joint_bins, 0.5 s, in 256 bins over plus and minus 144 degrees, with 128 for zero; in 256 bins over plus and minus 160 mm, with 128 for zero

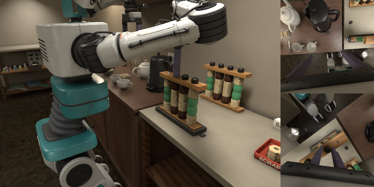R joints 110 47 -91 108 108 -99 -69, 416 -200 223, 0 0 -100, 74 67 0, 37. L joints 127 35 -96 99 123 -100 66, 400 140 313, 0 0 -100, 0 -100 0, 128. Torso joints 347. Base. Camera -153 -771 443, 51 78 -37, 83 -56 -2

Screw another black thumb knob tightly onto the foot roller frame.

124 128 133 128 126 125 75 0 128 128 128 128 128 128 128 255 128 128 128 128
